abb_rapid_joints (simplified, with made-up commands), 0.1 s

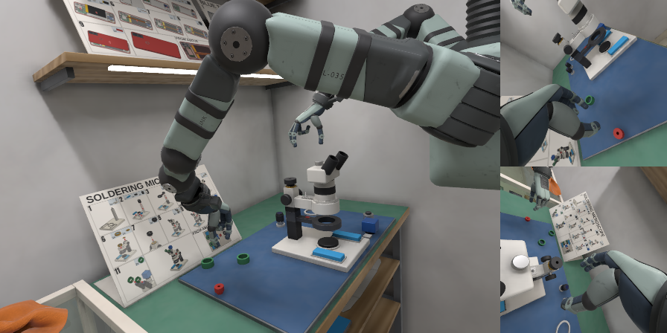R joints 151 27 42 120 31 -7 -30, 473 -83 323, 1 -1 -100, 85 53 0, 65, tips 12 1 104, 20 78 106, 6 78 105, -8 34 55. L joints 123 34 5 85 -19 -42 -92, 515 271 146, -1 0 -100, -20 98 0, 18, tips 13 -18 104, 13 -60 105, 5 -37 62, -8 -34 55. Torso joints 779. Base. Camera 41 677 420, 65 -74 -18, -76 -65 -11
T_ROB_R: MoveAbsJ [150.9,27.1,42.5,120.2,31.1,-7.3,-29.6], v10, fine, tool0;
T_ROB_R: g_MoveTo 64.6;
T_ROB_R: Set_thumb [12.3,0.7,104.1];
T_ROB_R: Set_index [20.0,77.8,105.5];
T_ROB_R: Set_middle [5.6,77.9,105.3];
T_ROB_R: Set_ring [-8.4,33.8,55.2];
T_ROB_L: MoveAbsJ [123.4,34.0,4.7,85.3,-18.5,-42.2,-91.6], v10, fine, tool0;
T_ROB_L: g_MoveTo 18.0;
T_ROB_L: Set_thumb [13.1,-17.6,104.1];
T_ROB_L: Set_index [13.4,-59.7,104.9];
T_ROB_L: Set_middle [5.1,-36.8,62.1];
T_ROB_L: Set_ring [-8.3,-33.7,55.0];
Set_torso [779.3];
Set_base [0.0,0.0,0.0];

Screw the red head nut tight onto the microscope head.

T_ROB_R: MoveAbsJ [150.3,33.0,38.5,117.0,26.9,-13.3,-44.8], v300, fine, tool0;
T_ROB_R: g_MoveTo 64.1;
T_ROB_R: Set_thumb [12.3,1.0,104.1];
T_ROB_R: Set_index [20.1,77.6,105.6];
T_ROB_R: Set_middle [5.7,78.5,105.3];
T_ROB_R: Set_ring [-8.4,33.8,55.3];
T_ROB_L: MoveAbsJ [113.6,34.9,6.9,78.4,-20.8,-40.4,-92.4], v400, fine, tool0;
T_ROB_L: g_MoveTo 15.4;
T_ROB_L: Set_thumb [13.1,-18.5,103.9];
T_ROB_L: Set_index [13.4,-59.2,104.8];
T_ROB_L: Set_middle [5.1,-36.8,61.7];
T_ROB_L: Set_ring [-9.3,-33.7,55.4];
Set_base [0.1,0.0,0.0];
